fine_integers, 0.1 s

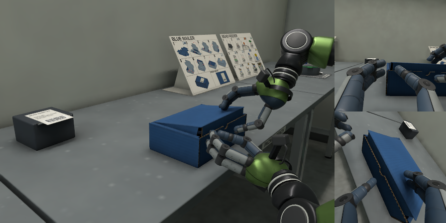R 505 -37 90, 66 45 -60, 75 -40 53, 61, tips 0 -39 145, 12 37 146, -12 42 146. L 462 106 87, 96 -5 29, -4 -100 -4, 19, tips 0 19 145, 12 -18 147, -12 -18 146. Base. Camera 196 594 317, 61 -73 -30, -76 -65 1
50472,-3727,9007,21812,16942,13759,6102,0,-3871,14521,1152,3694,14625,-1151,4187,14631,46165,10644,8741,18634,-846,25153,1944,0,1875,14533,1152,-1800,14652,-1151,-1758,14645,0,0,0

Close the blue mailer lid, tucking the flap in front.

50260,-3758,7396,21866,16952,13736,6368,0,-4017,14518,1152,3857,14621,-1151,4203,14620,46183,10638,8727,18642,-847,25146,1957,0,1880,14489,1151,-1760,14664,-1151,-1722,14694,-11,2,-1
